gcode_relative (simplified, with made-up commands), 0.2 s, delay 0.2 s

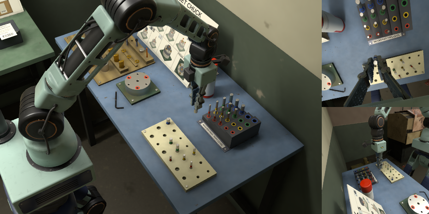R 517 3 128, 0 1 -100, 0 -100 -1, 11. Base. Camera -52 -704 1080, 35 58 -74, 85 -52 -1

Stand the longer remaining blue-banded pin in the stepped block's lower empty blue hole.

G91 G1 X42.3 Y-23.3 Z5.0 A0.0 B0.0 C0.0 S0.0
